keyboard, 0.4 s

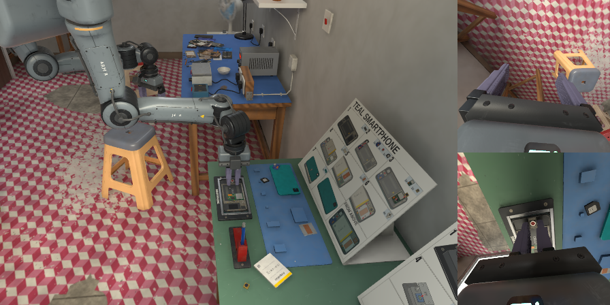R 32 696 827, 0 100 0, 99 0 11, 16. L -298 641 1249, 0 100 0, -83 0 55, 94. Base. Camera 721, 2 58 82, 100 -3 0

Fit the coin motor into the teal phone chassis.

R> a1 r8
